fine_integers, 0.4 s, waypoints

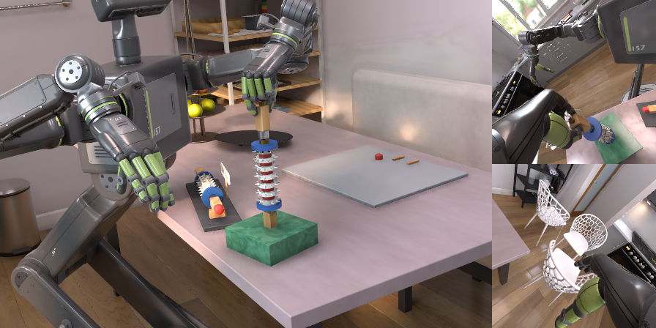R 300 -463 266, 0 0 -100, 94 -35 -1, 96, tips 15 -12 123, 21 106 124, 4 106 125, -13 107 122, -28 104 102. L 383 -85 324, -1 0 -100, 53 84 -1, 10, tips 16 -30 124, 16 -65 125, 6 -45 62, -10 -43 56, -22 -42 51. Base. Camera 816 -1284 604, -35 89 -30, 93 35 -8
29955,-46332,26638,-25739,-17910,30,9600,1495,-1203,12306,2111,10565,12424,395,10633,12532,-1254,10668,12163,-2814,10436,10223,38332,-8536,32350,-8721,-30075,56,978,1552,-2991,12355,1565,-6460,12462,650,-4478,6250,-1013,-4327,5578,-2202,-4176,5086,0,0,0

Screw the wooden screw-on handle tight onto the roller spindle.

29935,-46240,26686,-25747,-17922,23,9600,1492,-1200,12307,2112,10562,12425,393,10631,12533,-1256,10666,12164,-2815,10434,10224,38363,-8398,32340,1084,-31324,-51,2204,1501,-2037,12361,1499,-7428,12473,650,-4378,6750,-1013,-4227,5778,-2202,-4076,5186,-2,0,0
